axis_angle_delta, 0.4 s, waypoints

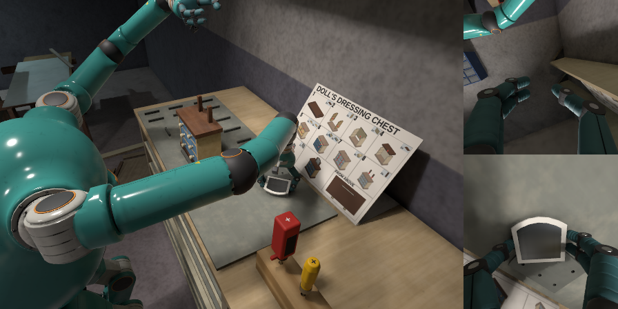R 656 -99 31, -1 1 -100, -71 71 1, 81, tips 0 -51 145, 12 47 147, -12 48 147. L 523 109 534, 17 -98 0, 93 17 32, 34, tips 0 26 146, 12 -25 147, -12 -25 147. Base. Camera 199 -667 689, 36 71 -60, 89 -45 0

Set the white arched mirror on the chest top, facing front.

right position: 0.1 0.0 0.1; rotation: -0.32 -0.63 0.70 0.7; gripper: 6.2; thumb: 0.0 1.3 -0.1; index: 0.0 -1.2 -0.1; middle: 0.0 -1.1 -0.1
left position: 0.1 0.0 0.0; gripper: 3.5; thumb: 0.0 0.0 0.0; index: 0.0 -0.1 0.0; middle: 0.0 0.0 0.0
base: 0.0 0.0 0.0
